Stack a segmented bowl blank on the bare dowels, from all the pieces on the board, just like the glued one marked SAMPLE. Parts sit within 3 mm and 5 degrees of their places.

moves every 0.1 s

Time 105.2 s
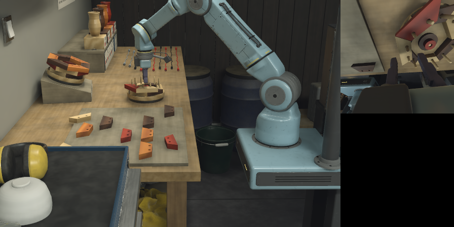C520 R477628693500600501486500599041e532541644

R472490469500494500500
R467493463500492500500
R464496460500490500500
R464499460500490500500
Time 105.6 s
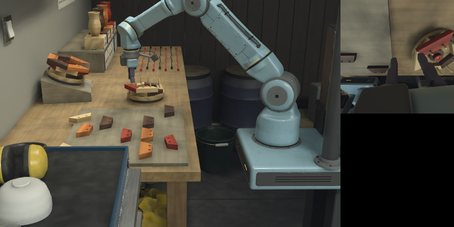C520 R463624677500600501475499597041e527542637

R464500461500490500500
R464499461500490500500
R464501459499490500500
R465502461499490500500
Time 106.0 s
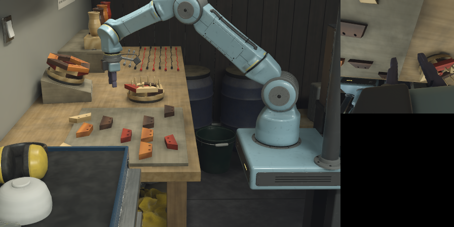C520 R448624660500600501461500592041e519548630

R464505461500490500500
R465508461500490501500
R467513462500490501500
R469517466500491500500
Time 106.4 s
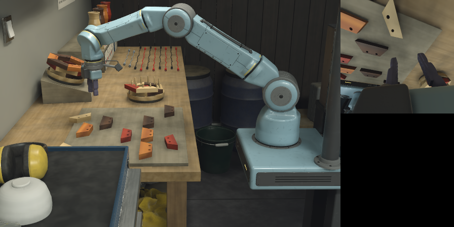C520 R433628643500600501447499585041e510559623

R475522473499494500500
R484524482499497500500
R492520491
R496513497
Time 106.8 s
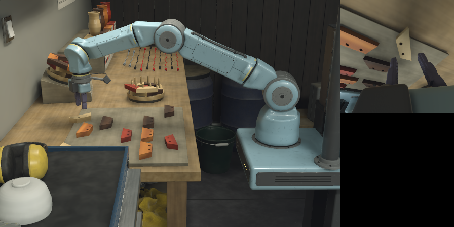C520 R425637634501600500442500581041e503570620

R499506500
R500502500
hold
hold
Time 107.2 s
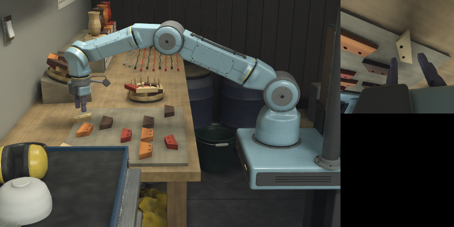C520 R424639634500600500442500581041e503570620

R500504500
R500508501
R499512501
R499513500
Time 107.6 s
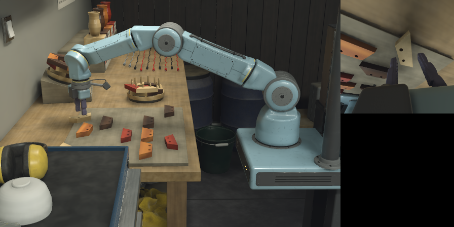C520 R424642634500600500442500581041e502572620

R499513500
R500512500
R499510501
R499508501500500500460
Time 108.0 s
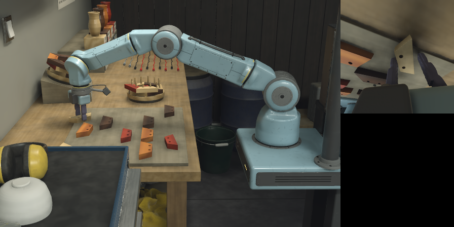C520 R424648634500600500442500581041e501574620

R499505501
R500502500
hold
hold
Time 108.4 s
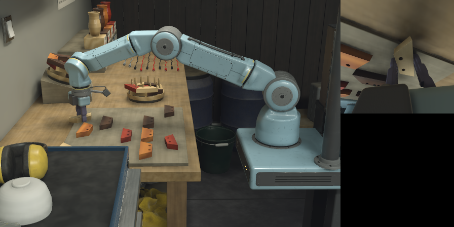C520 R424649634500600500442500581030e501575620

hold
hold
hold
R500494500
R500486501
